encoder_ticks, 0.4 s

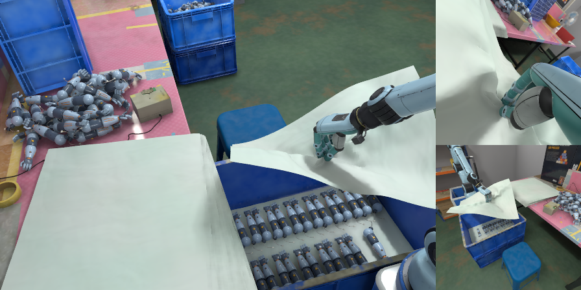R joints -9 -22 26 131 63 20 -83, 642 144 801, 1 3 -100, 80 60 3, 0, tips 20 49 146, 25 64 150, 3 56 149, -14 56 142, -33 60 130. Camera -113 587 1654, 72 -12 -68, -24 -97 -8
1944,1802,2349,3536,2763,2276,1102,0,20,49,146,25,64,150,3,56,149,-14,56,142,-33,60,130

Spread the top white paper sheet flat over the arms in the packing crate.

2035,1720,2616,3430,2973,2428,755,0,23,86,126,23,39,138,6,46,142,-14,55,142,-33,60,130
